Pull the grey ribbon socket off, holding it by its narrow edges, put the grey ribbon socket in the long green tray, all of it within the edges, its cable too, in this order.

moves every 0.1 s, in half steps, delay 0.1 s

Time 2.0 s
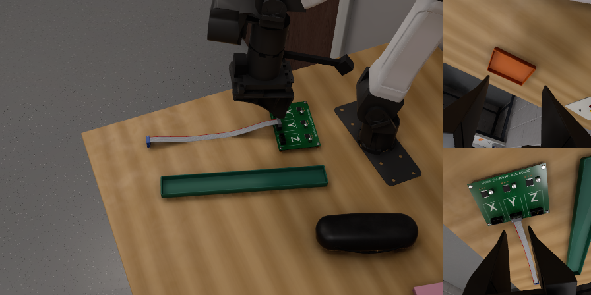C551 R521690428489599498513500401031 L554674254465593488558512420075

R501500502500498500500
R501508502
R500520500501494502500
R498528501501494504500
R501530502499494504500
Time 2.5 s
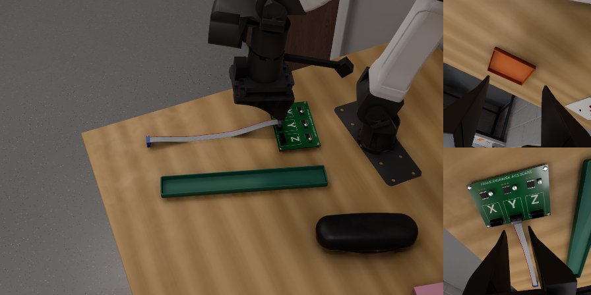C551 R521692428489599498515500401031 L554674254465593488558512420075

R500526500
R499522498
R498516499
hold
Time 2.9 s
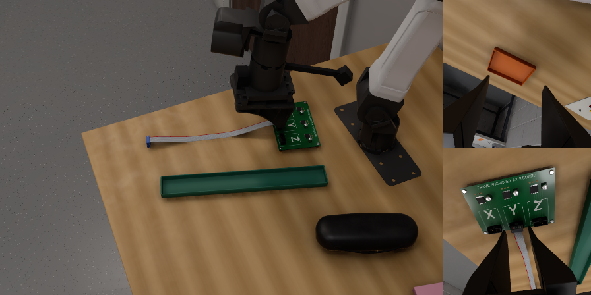C551 R522696428488599498517500401031 L554674254465593488558512420075

hold
hold
R500500500500500500469
hold
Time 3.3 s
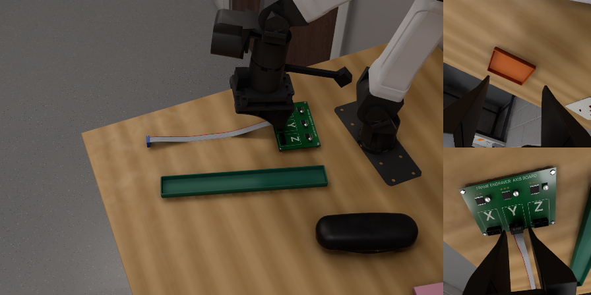C551 R521697428487599498517500401030 L554674254465593488558512420075

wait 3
R500496500
R500490500
R500484500
R500478500
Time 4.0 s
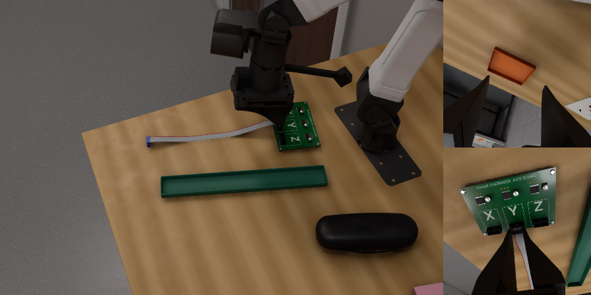C551 R521696428488599498517500401016 L554674254465593488558512420075

R500474500
R502474499
hold
R502492499
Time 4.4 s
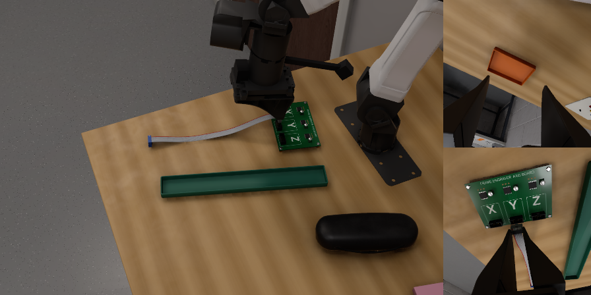C551 R521692428487599498517500401016 L554674254465593488558512420075

hold
hold
R483470499498500507500
R463440496497500513500
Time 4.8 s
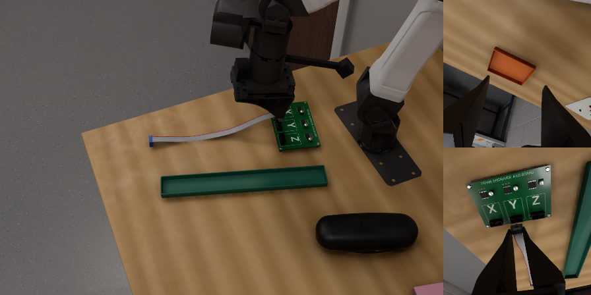C551 R521691428487599498517500401016 L554674254465593488558512420075

R451416489497500518500
R452408482497500518500
R453408472496502516500
R451412460498502515500
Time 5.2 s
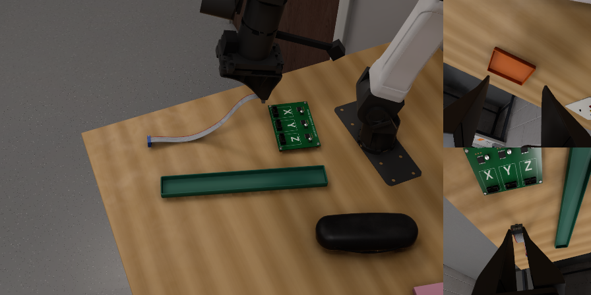C551 R512676426476597496517500401016 L554674254465593488558512420075

R448420448497504513500
R448426440497504513500
R451434435497504511500
R455442434498504509500
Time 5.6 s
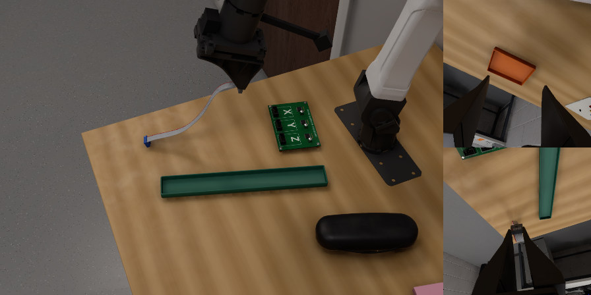C551 R502661416467594495515500401016 L554674254465593488558512420075

R461452434500504508500
R465460435500504508500
R473466441500504506500
R479470446499504504500
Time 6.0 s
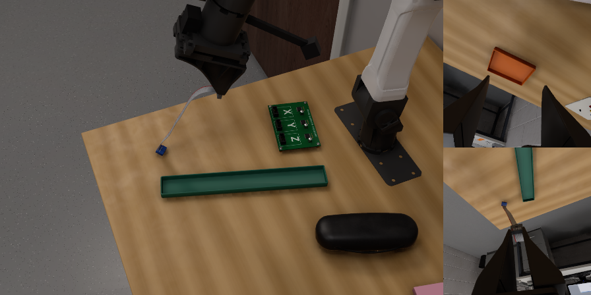C551 R495652404461592495513500401016 L554674254465593488558512420075

R488470456499504504500
R495470466499504504500
R499468480501502504500
R502468491
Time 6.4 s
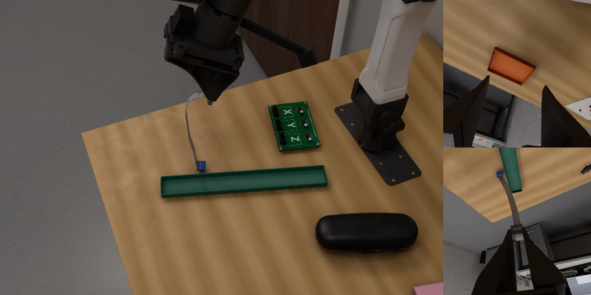C551 R493647396458591495511499401016 L554674254465593488558512420075

R502468499
R502472501501502502500
R500482500
hold
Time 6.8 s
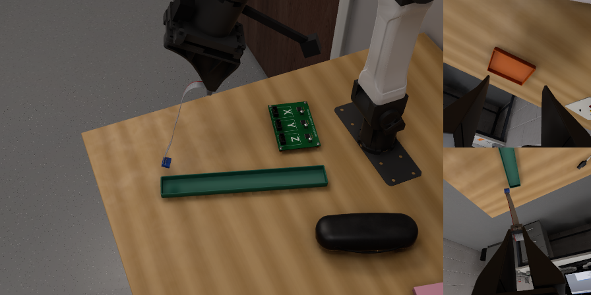C551 R493641395457590495511500401016 L554674254465593488558512420075

hold
hold
hold
hold
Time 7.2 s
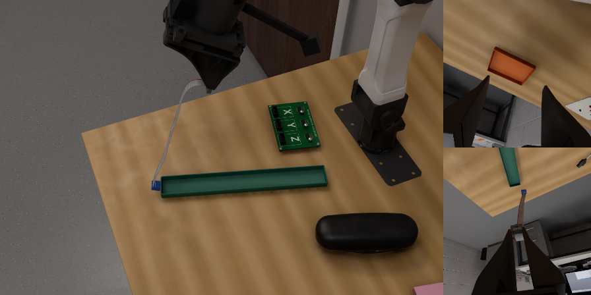C551 R493641395457590495511500401016 L554674254465593488558512420075

hold
hold
hold
hold
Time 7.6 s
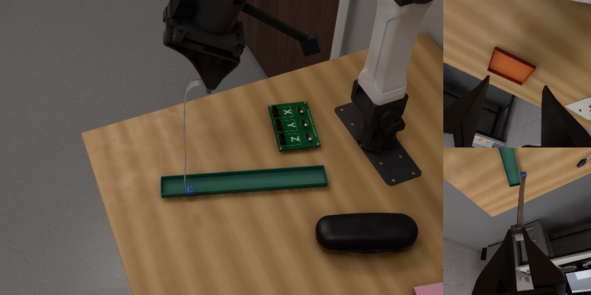C551 R493641395457590495511500401016 L554674254465593488558512420075

hold
hold
hold
hold
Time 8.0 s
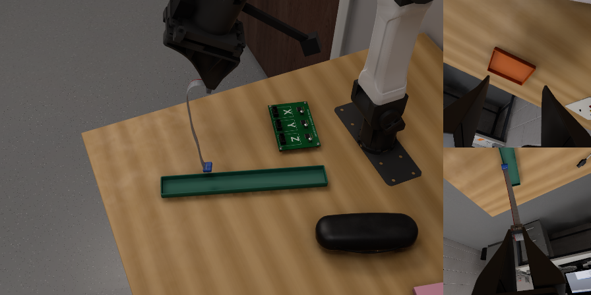C551 R493641395457590495511500401016 L554674254465593488558512420075

hold
hold
hold
hold
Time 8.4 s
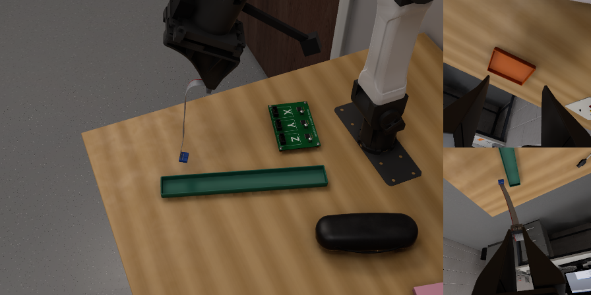C551 R493641395457590495511500401016 L554674254465593488558512420075

hold
hold
hold
hold
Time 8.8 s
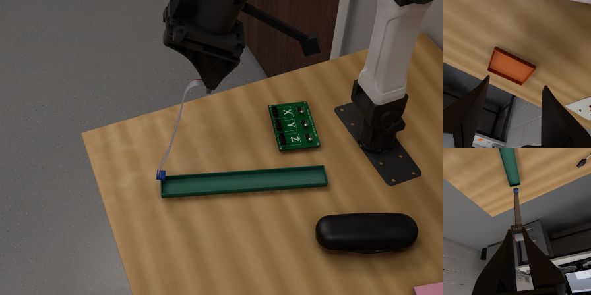C551 R493641395457590495511500401016 L554674254465593488558512420075

hold
hold
hold
hold
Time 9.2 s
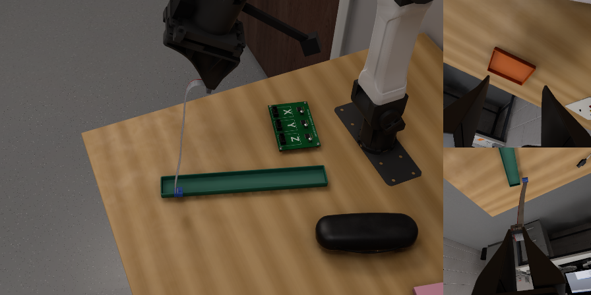C551 R493641395457590495511500401016 L554674254465593488558512420075

hold
hold
hold
hold
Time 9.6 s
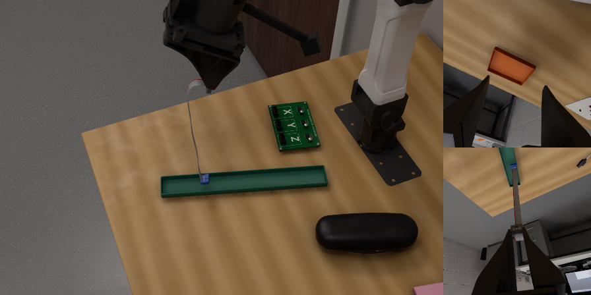C551 R493641395457590495511500401016 L554674254465593488558512420075

hold
hold
hold
hold
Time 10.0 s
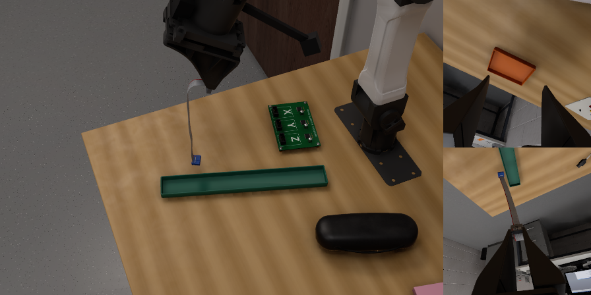C551 R493641395457590495511500401016 L554674254465593488558512420075

hold
hold
hold
hold
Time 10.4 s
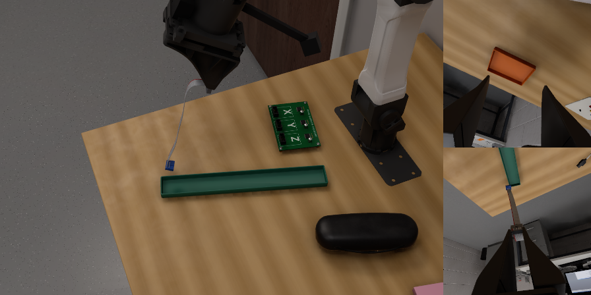C551 R493641395457590495511500401016 L554674254465593488558512420075

hold
hold
hold
hold
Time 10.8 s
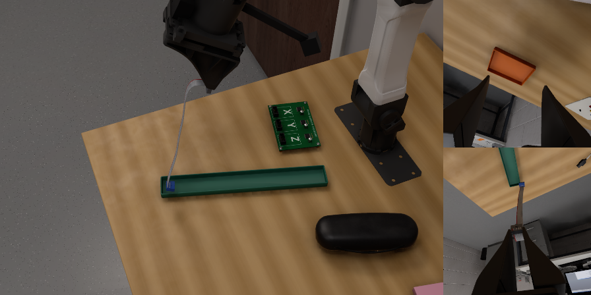C551 R493641395457590495511500401016 L554674254465593488558512420075

hold
R502500501
R509500502
R517498501
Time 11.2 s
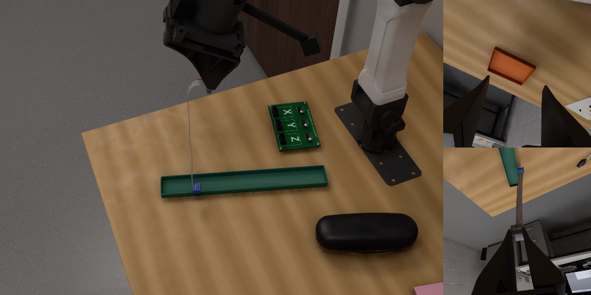C551 R493641395457590495511500401016 L554674254465593488558512420075

R523498502
R524500504
R518502503
hold
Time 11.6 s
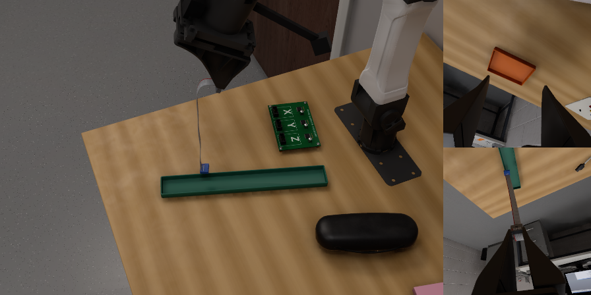C551 R496641395457590495511500401016 L554674254465593488558512420075

hold
hold
hold
hold
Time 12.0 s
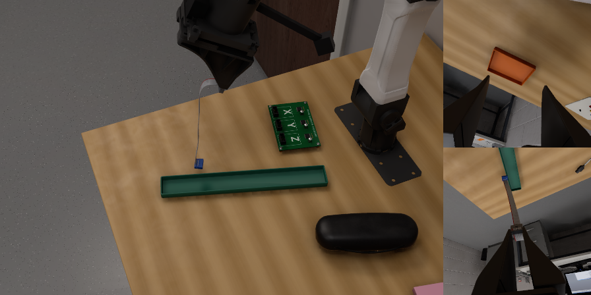C551 R497641395457590495511500401016 L554674254465593488558512420075

hold
hold
hold
hold
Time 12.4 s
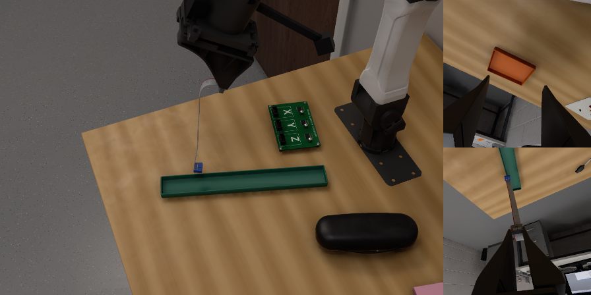C551 R497641395457590495511500401016 L554674254465593488558512420075

hold
hold
hold
hold
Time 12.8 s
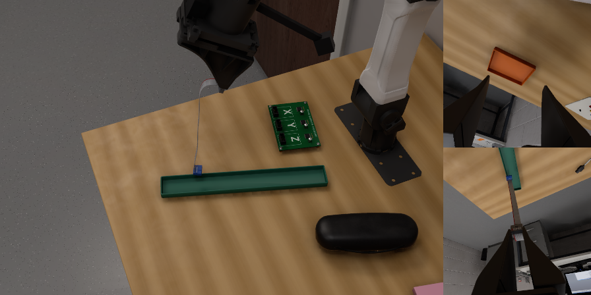C551 R497641395457590495511500401016 L554674254465593488558512420075

hold
hold
hold
hold
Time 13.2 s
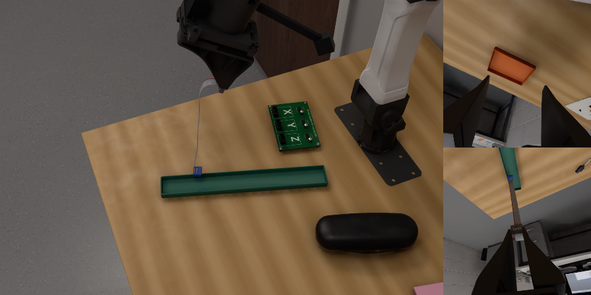C551 R497641395457590495511500401016 L554674254465593488558512420075

hold
R491498496
R479498491
R472500489
R472502489
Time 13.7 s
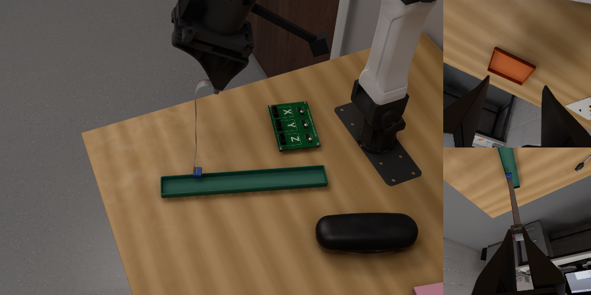C551 R495640394457590495511500401016 L554674254465593488558512420075

R481500493
R491500496
hold
hold
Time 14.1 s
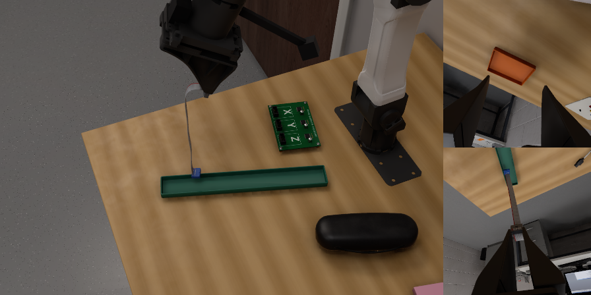C551 R492641393457590495511500401016 L554674254465593488558512420075

hold
hold
hold
hold
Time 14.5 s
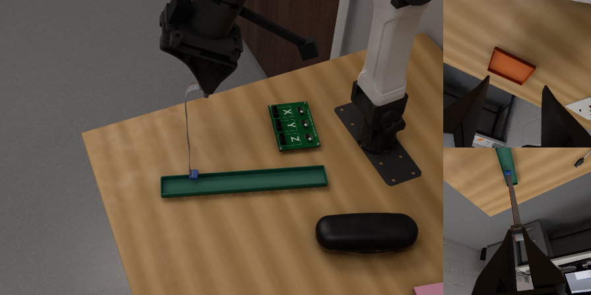C551 R492641393457590495511500401016 L554674254465593488558512420075

hold
hold
hold
hold
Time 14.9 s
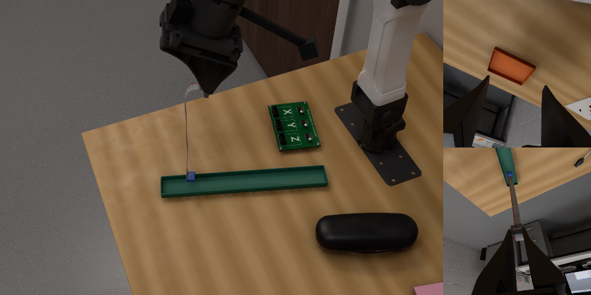C551 R492641393457590495511500401016 L554674254465593488558512420075

hold
hold
hold
hold
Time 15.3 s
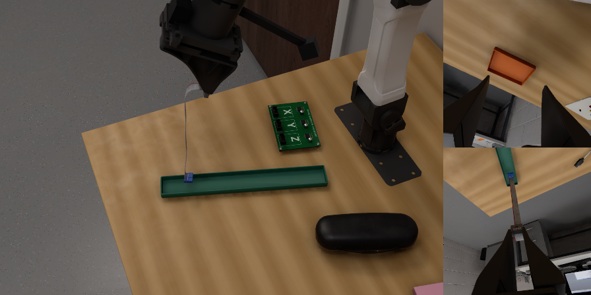C551 R492641393457590495511500401016 L554674254465593488558512420075

hold
hold
hold
hold
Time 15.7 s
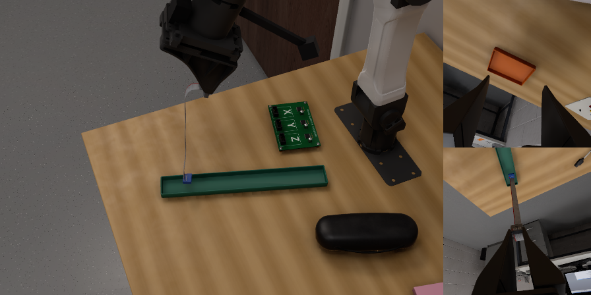C551 R492641393457590495511500401016 L554674254465593488558512420075

hold
hold
R499514502
R499526502
R501534502
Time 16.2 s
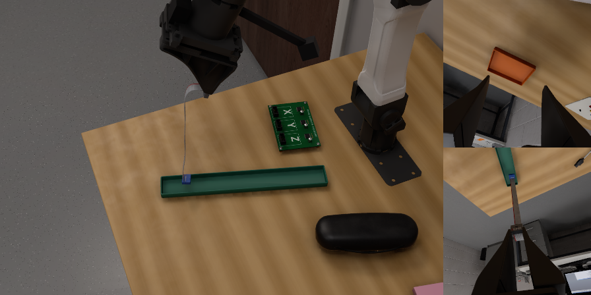C551 R492641393457590495511500401016 L554674254465593488558512420075

R505536503500500500500
R520538505499500498500
R538538504
R557540505501500496500
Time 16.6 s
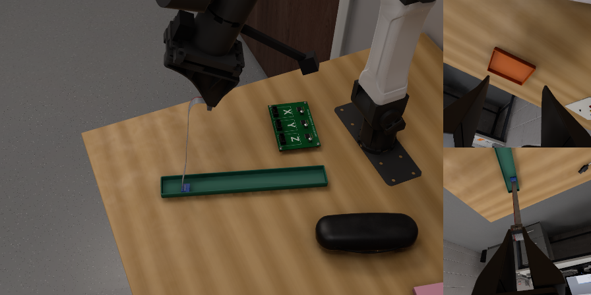C551 R493648393458591495511500401016 L554674254465593488558512420075

R572542507501500496500
R581550509500502494500
R584560510500502494500
R584570510500500494500
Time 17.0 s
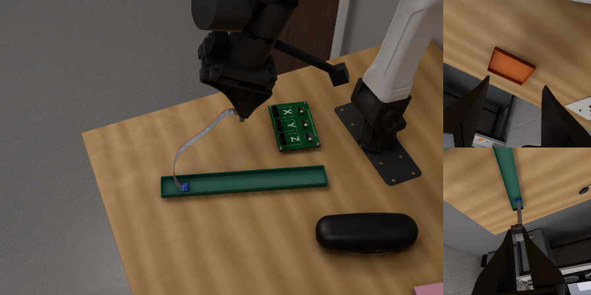C551 R506656395461592495511500401016 L554674254465593488558512420075

R582578510500500494500
R577588510502500491500
R571596509501502489500
R564598507501502489500
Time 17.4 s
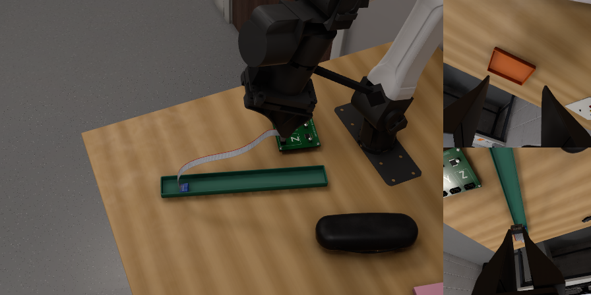C551 R522671396467594496511499401016 L554674254465593488558512420075

R558598507501500487500
R547590506501500487500
R534574503501500487500
R519546501
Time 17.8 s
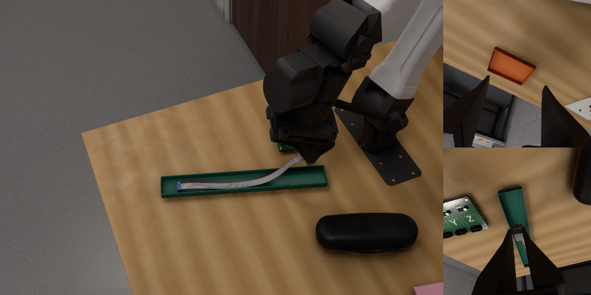C551 R533689398475597497511500401016 L554674254465593488558512420075

hold
hold
hold
R500512500
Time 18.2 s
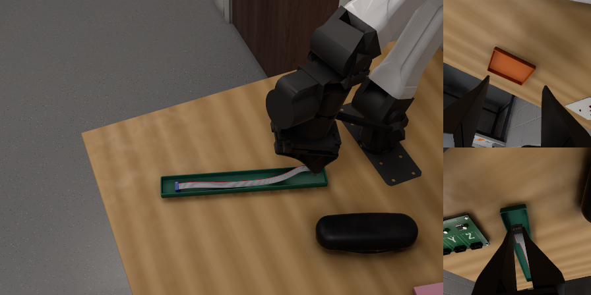C551 R536694398478597497511500401016 L554674254465593488558512420075

R501520502
R501524502
R498520501
R498514499
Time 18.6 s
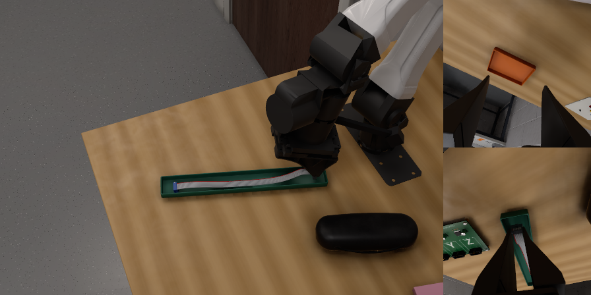C551 R536698399478598497511500401016 L554674254465593488558512420075

hold
hold
hold
R500500500500500500500
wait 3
R500500500500500500510
R500500500500500500506
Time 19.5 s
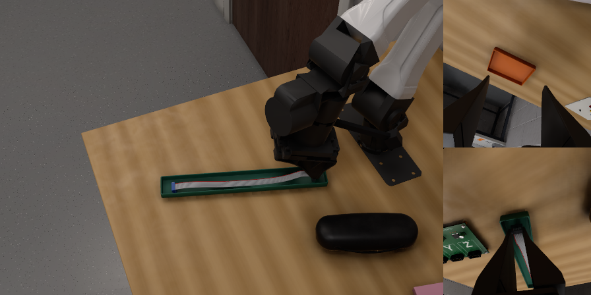C551 R535699399478597497511500401016 L554674254465593488558512420075

hold
hold
R500496500
R499484498499500498500
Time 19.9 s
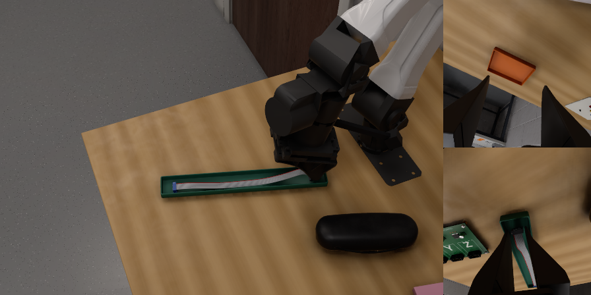C551 R535699399478597497511500401022 L554674254465593488558512420075

R501464498
R506438500
R513418503500500500540
R520406505498500501540
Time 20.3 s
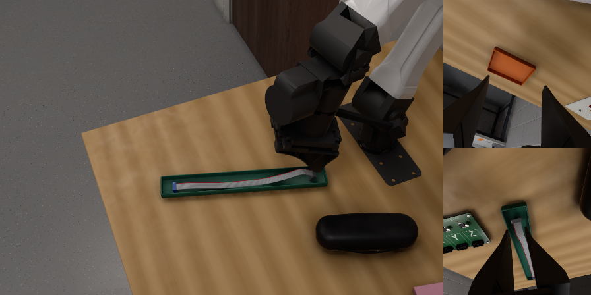C551 R536691399478598497511500401022 L554674254465593488558512420075

R522412506500500500540
R520430505499500498524
R515454502
R509476502
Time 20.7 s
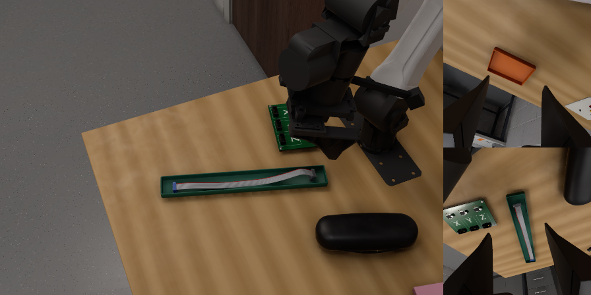C551 R539676399478598496511499401075 L554674254465593488558512420075

hold
hold
hold
hold
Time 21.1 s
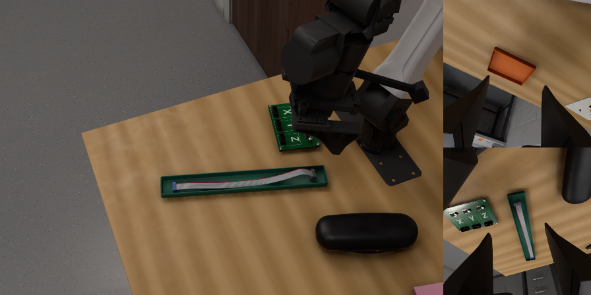C551 R540674400479598496511499401075 L554674254465593488558512420075

hold
hold
hold
hold
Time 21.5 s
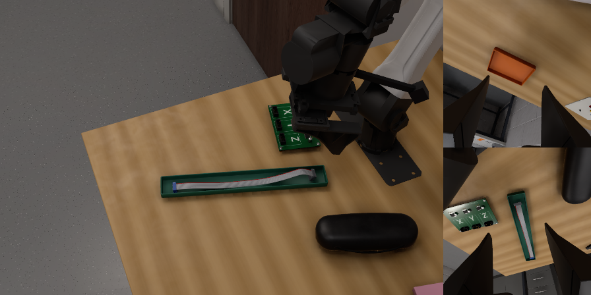C551 R540674400479598496511499401075 L554674254465593488558512420075

hold
hold
hold
hold
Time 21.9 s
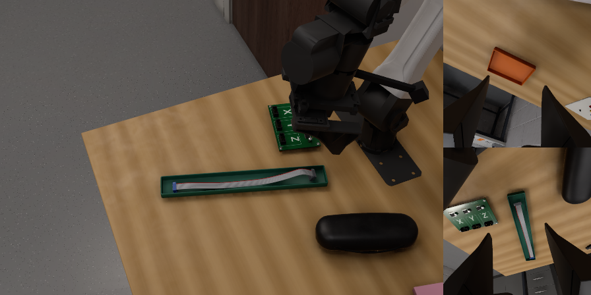C551 R540674400479598496511499401075 L554674254465593488558512420075

done
